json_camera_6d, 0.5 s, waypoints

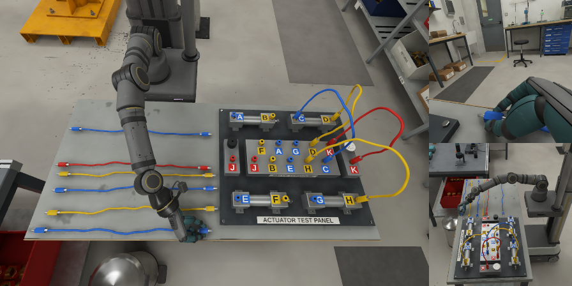R -36 262 595, 76 33 57, -6 89 -44, 4, tips 13 27 105, 13 51 106, 5 37 62. Base. Camera 1482, 5 -44 -89
{"arm": {"position": [-0.036, 0.262, 0.595], "rotation": [0.653, -0.303, -0.694, -0.058, 0.894, -0.444], "gripper": 0.004, "thumb": [0.013, 0.027, 0.105], "index": [0.013, 0.051, 0.106], "middle": [0.005, 0.037, 0.062]}, "base": [0.000, 0.000, 0.000]}

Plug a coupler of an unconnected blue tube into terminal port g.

{"arm": {"position": [-0.035, 0.257, 0.586], "rotation": [0.653, -0.303, -0.694, -0.057, 0.894, -0.444], "gripper": 0.000, "thumb": [0.016, 0.055, 0.091], "index": [0.019, 0.023, 0.091], "middle": [0.005, 0.037, 0.057]}, "base": [0.000, 0.000, 0.000]}
